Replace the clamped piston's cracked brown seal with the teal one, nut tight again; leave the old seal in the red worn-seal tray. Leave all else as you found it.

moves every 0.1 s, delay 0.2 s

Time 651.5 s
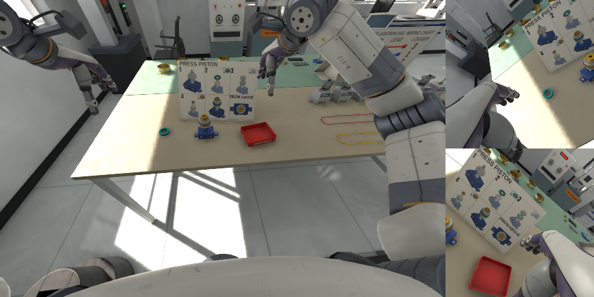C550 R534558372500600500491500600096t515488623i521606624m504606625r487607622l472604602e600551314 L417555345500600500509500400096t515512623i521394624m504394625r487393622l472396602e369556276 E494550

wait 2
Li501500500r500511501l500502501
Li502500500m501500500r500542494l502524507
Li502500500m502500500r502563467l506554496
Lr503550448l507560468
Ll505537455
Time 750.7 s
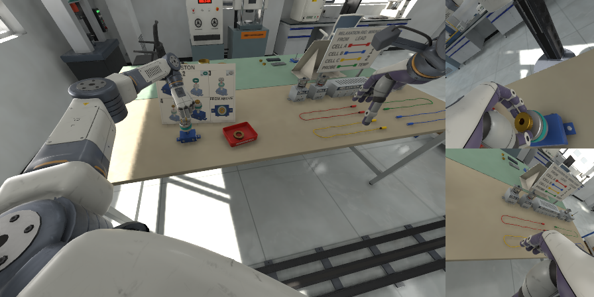C549 R595558340500600500538500593096t515488623i521606624m504606625r487607622l472604602e626552257 L454606391500600501452500588029t515475624i524431625m506431625r490458558l478459553e420552338 E522549

L500500500t500502500m500498500r500500502l500500502
L501500501500493500500t500502500i500499500r500501504l501502503
L501501501500472500500i500499500r500501504l501502503
L499501500500452500500r500501505l501501503
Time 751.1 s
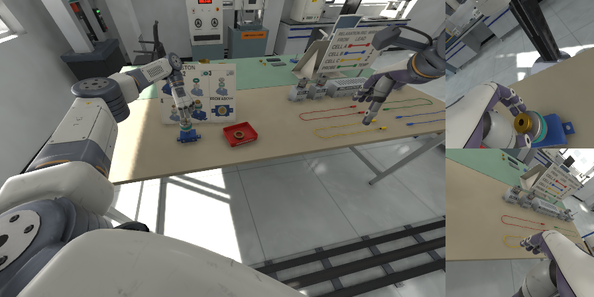C549 R595558340500600500538500593096t515488623i521606624m504606625r487607622l472604602e626552258 L455606391500600500453500589034t515477624i524429625m506427625r490459560l478460554e421552339 E522549

L498500499500442500500t500501500r500501503e442499471
L498499499500440499500r500500502l500500502
L500499499500440499500r500500501l500500502
L501499500501441499500
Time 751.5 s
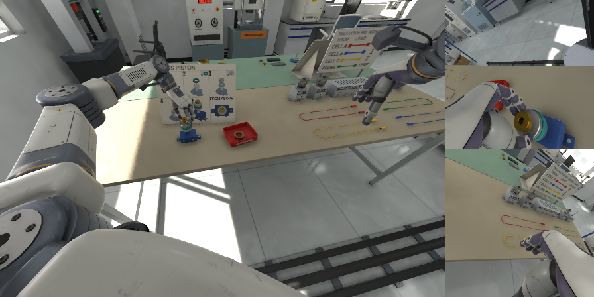C549 R595558340500600500538500593096t515488623i521606624m504606625r487607622l472604602e627552258 L455607391498600500409499542037t515479624i524428625m506427625r490460565l479461558e407553332 E522549

L501499500501447499500r500500501e464494468
L500499499501451499500
L500499499501455499500
L501500499501457499500
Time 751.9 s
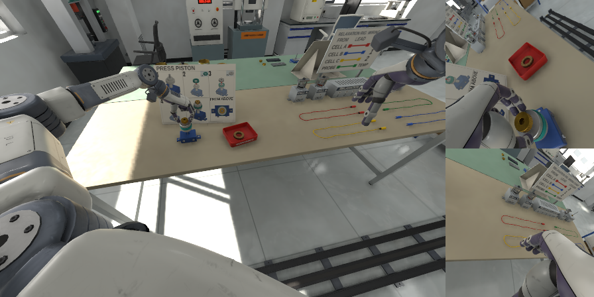C549 R595559340500600500538500593096t515488623i521606624m504606625r487607622l472604602e626552258 L454607391498600499403498474037t515479624i524428625m506427625r490460566l479461559e388552319 E522549

L501500500501458500500
L501500500500459500500
L501499501501458500500
L500499501501456500500
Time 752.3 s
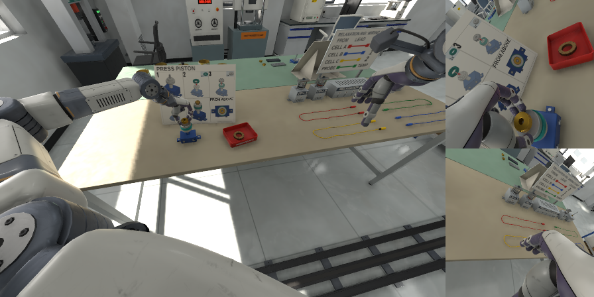C549 R595559340500600500538500593096t515488623i521606624m504606625r487607622l472604602e627552257 L455607390499600499441499419037t515479624i524428625m506427625r490460566l479461559e383551313 E522549

L500500501501452500500e515498516
L500500501500446500500
L501500501500443500500e533495531
L501500501500441501500
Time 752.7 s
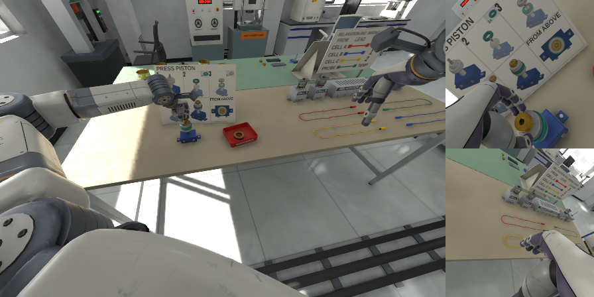C549 R595558340500600500538500593096t515488623i521606624m504606625r487607622l472604602e627552258 L455607391500600500501500400037t515479624i524428625m506427625r490460566l479461559e386550316 E522549

L500500500500440501500
L500500499499439501500e547499531
L500501499499441501500e547497527
L501501499499441501500t500497500i500503500m500504500e547490523
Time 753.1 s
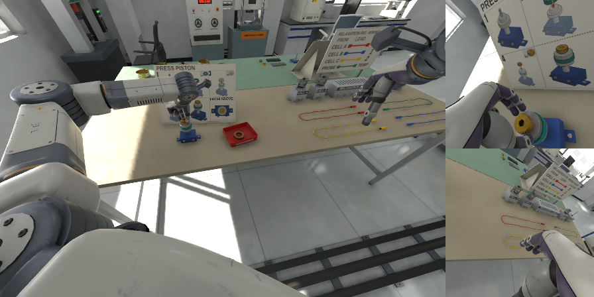C549 R595558340500600500538500593096t515488623i521606624m504606625r487607622l472604602e626552258 L455606391501600501575500433037t515479624i524428625m506427625r490460566l479461559e400549329 E522549

L501501499498440501500t500495500i500505500m500505500e548481519
L500499500499440501500m500505500e547476515
L500499500499440500500t500496500i500504500m500504500e543480511
L500498500500443500500t501494499m500503499r500500499e536488508
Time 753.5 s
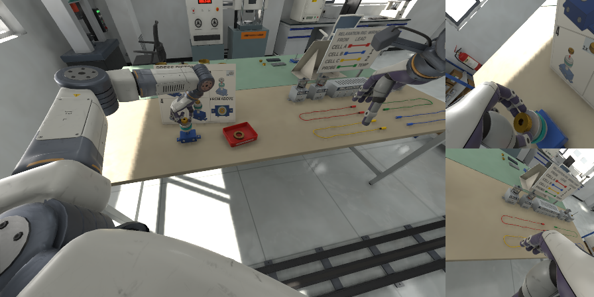C549 R595558340500600500538500593096t515488623i521606624m504606625r487607622l472604602e626552258 L455607391500600500599500510030t515476624i524431625m506431625r490460566l479461559e418545338 E522549

L500498500500478500500t502482495i499508498m500508497r500500497l500499498
L500499500500523500500t503475491i498511496m500512495l501500497
L499499500500551500500t503479494i498510497m500510496r500500497l501499497e479482492
L499499499500559500500t502480494i499511497m500511496r500500497l501499498
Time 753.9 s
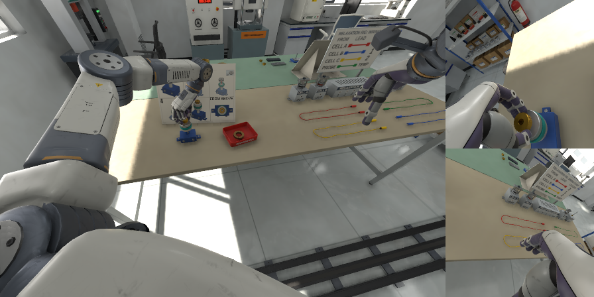C550 R595558340500600500538500593096t515488623i521606624m504606625r487607622l472604602e626552257 L455606390499600500582500557024t515472624i524434625m506433625r490460564l479461558e431539340 E522549

L499499500499560500500t502481494i499510497r500500497l500500498
L499500500499560500500t501483495i499508498m500508497r500500497l500500498
L499500500500559500500t501487496i499506498m500506498r500500497l500500498
L500500500500560500500t500489497i499504499m500505498l500499498e449510476
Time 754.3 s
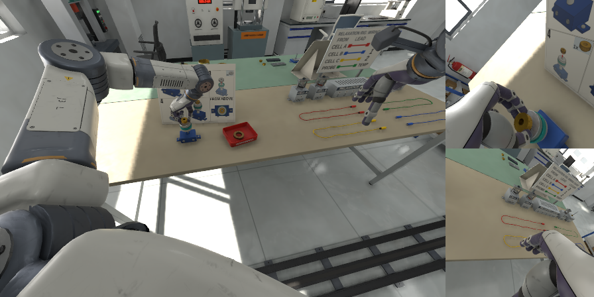C549 R595558340500600500538500593096t515488623i521606624m504606625r487607622l472604602e626552258 L455607391500600499598500479023t515473624i524435625m506434625r490460561l479460555e420533337 E522549

L499499501500560500500t500490498m500504499r500499498l500499498
L499499501500559499500t500489498m500505499l500499498
L500500500500558499500t500488497i499505499
L500500500500557499500t500489497i499504499r499499499l500499499
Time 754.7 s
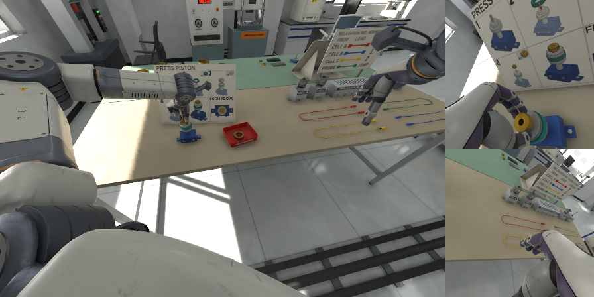C549 R595558340500600500538500593096t515488623i521606624m504606625r487607622l472604602e627552258 L455607391499600499550500413024t515474624i524435625m506434625r491460558l479459552e402536328 E522549

L499500500500552499500t499491498m500504498
L499500500500546499500t499493498i500504499r499499499
L500500501500542499500r500498499
L500500501500540499500t499492498
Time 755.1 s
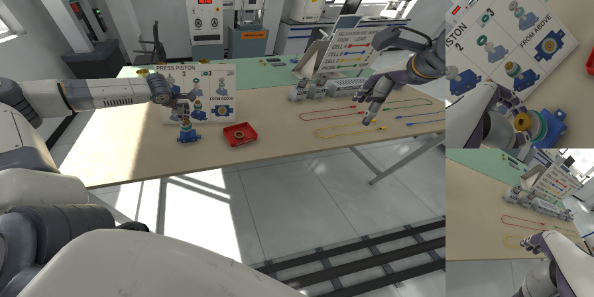C549 R595558340500600500538500593096t515488623i521606624m504606625r487607622l472604602e627552258 L455607390498600499476499403024t515473624i524434625m506434625r490459557l478458551e387542316 E522549

L499500501500539499500t500489498i499505499m500506499
L499500501500539499500t500486497i499506499m500507498
L499500501500541499500t500487497e507514510
L500500501500543499500t500490497i499505499m500505498e512520516
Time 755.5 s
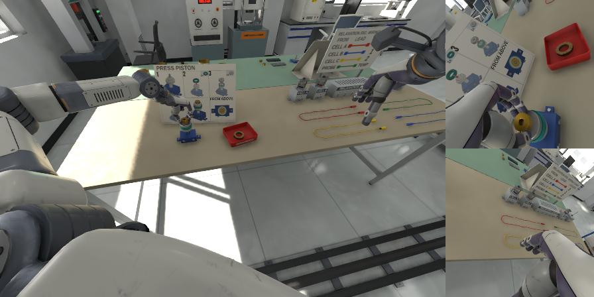C549 R595558340500600500538500593096t515488623i521606624m504606625r487607622l472604602e627552258 L455607390499600500428499431024t515473624i524434625m506434625r490457556l478458551e384545314 E522549

L500500501499547500500t499494498i499503499m500503499
L500500501499551500500t499496499i499502499m500502499
L500500501499557500500t498497499r500501502l501501501
L500500500499559500500t498494499i499504499m500504499
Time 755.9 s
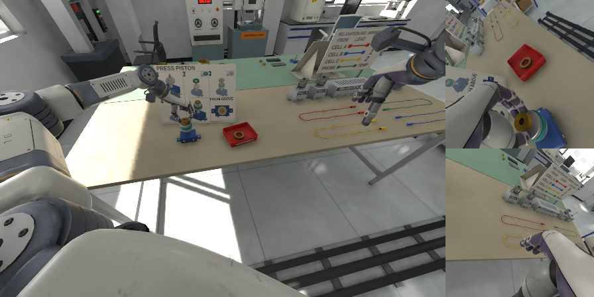C549 R595558340500600500538500593096t515488623i521606624m504606625r487607622l472604602e627552258 L455607391499600500401499486024t515473624i524434625m506434625r490457556l478458551e389551319 E522549

L500500500499560500500t499495499i500504499m500503499r500500501l500500501
L500500500499560500500t500498500i500501500m500501500r500499499l500499499e560500532
L501500500499555501500t500502500i500499500m500499500
L501499500499534502500t500504500i500496500m500496500l500500499
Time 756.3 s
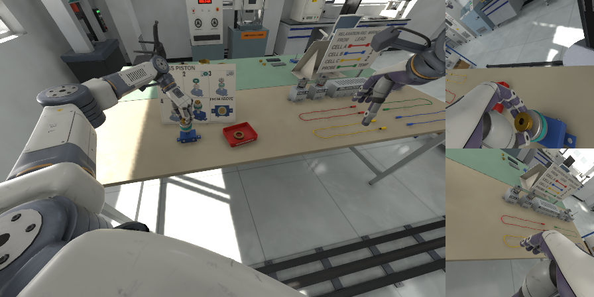C549 R595559340500600500538500593096t515488623i521606624m504606625r487607622l472604602e627552258 L455607391501600501422500563025t515473624i524433625m506433625r490458558l478459552e407553333 E522549

L500500499499513502500t500505500i500495500m500495500r500500499
L498500499499503501500
Lt500502500m500497500r500500503l501501504
Lm500499500r500501504l500501503
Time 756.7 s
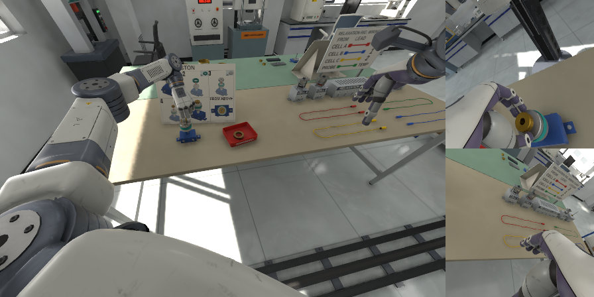C549 R595558340500600500538500593096t515488623i521606624m504606625r487607622l472604602e626552258 L455606391500600500453500588034t515477624i524429625m506429626r490457556l478458551e421553339 E522549

Lr500504505l501502506
Lr500502505l500501503
L500500500500495500500r500500504l500500503
L500500500501475500500r500499503l500500502
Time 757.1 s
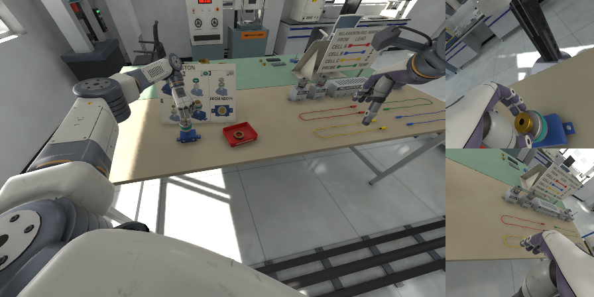C549 R595558340500600500538500593096t515488623i521606624m504606625r487607622l472604602e626552258 L455606391500600500454500589036t515479624i524427625m506427626r490460561l479460556e422553339 E522549

L499501500501454501500r500500502e453498481
L498500500500443500500
L499499499500440499500r500500501l500500501
L500499499501440499500
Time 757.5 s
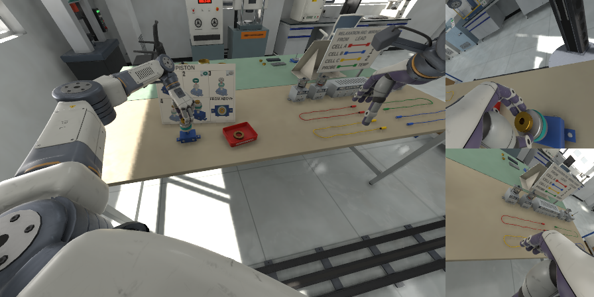C549 R595558340500600500538500593096t515488623i521606624m504606625r487607622l472604602e626552257 L455607391498600500421498562036t515479624i524427625m506427626r490460565l478460558e413553336 E522549

Re501500500 L500499499501440499500e452494462
L500498500501446498500
L500499500501451498500
L501500500501455499500l501501500
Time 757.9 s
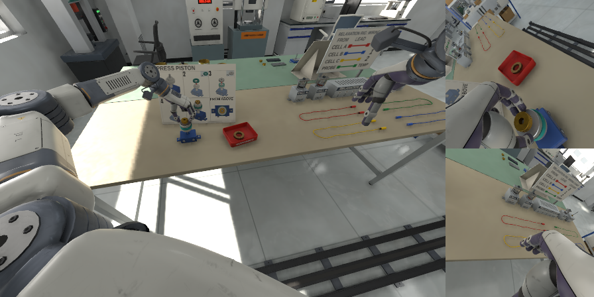C549 R595559340500600500538500593096t515488623i521606624m504606625r487607622l472604602e627552258 L454607391498600499401498484036t515479624i524427625m506427626r490459566l478460559e392552322 E522549

L501500499501458500500
L501499499501460500500
L501500500501460500500
L500500500500458500500
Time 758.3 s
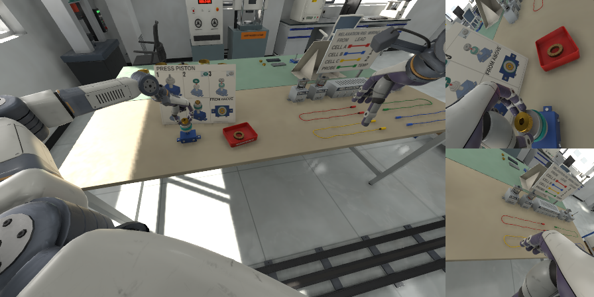C549 R595559340500600500538500593096t515488623i521606624m504606625r487607622l472604602e627552258 L455607390499600500429499430036t515479624i524427625m506427626r490459566l479461559e384551314 E522549

L500500501500457499500
L500500501501453500500
L500500501501448500500e523493523
L501499501500443500500
